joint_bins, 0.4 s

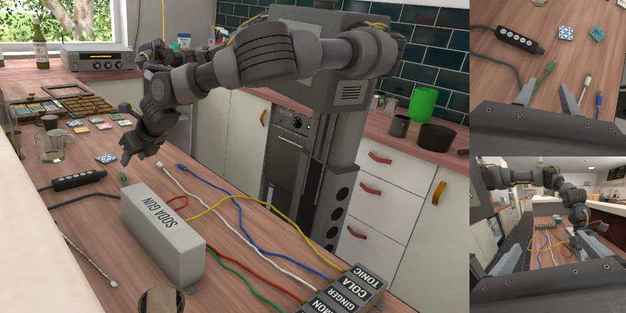R joints 44 46 -37 107 -51 38 -137, 471 -125 276, -12 99 -7, 97 13 21, 110. L joints 93 15 -119 83 -27 4 -83, 623 3 99, 21 -53 -82, -91 -41 3, 46. Torso joints 848. Camera 775 854 526, -44 -79 -43, -89 45 9

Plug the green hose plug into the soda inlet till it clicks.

128 128 128 128 128 128 128 255 113 95 115 59 142 193 76 107 128
